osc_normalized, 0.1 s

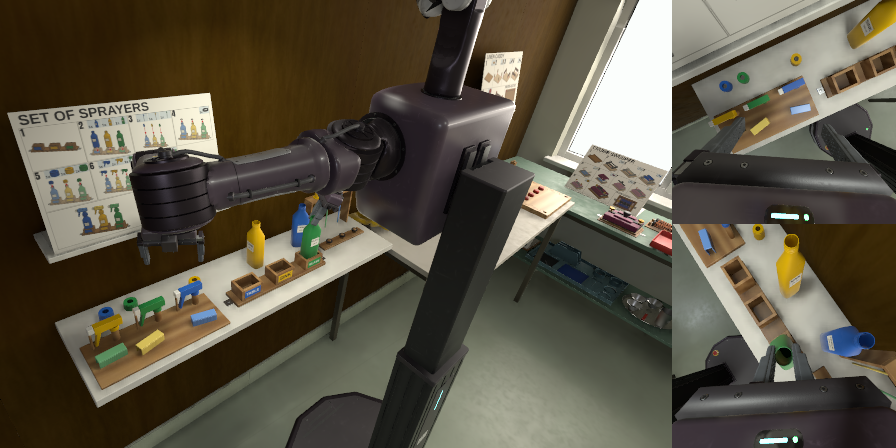R 431 -76 991, 20 36 -91, 88 -48 0, 22. L 423 397 1050, 23 -13 -96, -50 -87 0, 110. Base. Camera -351 731 1691, 55 -65 -53, -70 -70 13

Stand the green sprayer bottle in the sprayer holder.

[-0.002, 0.000, -0.034, 0.000, 0.000, 0.000, 1.00, 0.000, 0.000, 0.000, 0.000, 0.000, 0.000, -1.00, 0.000, 0.000, 0.000]
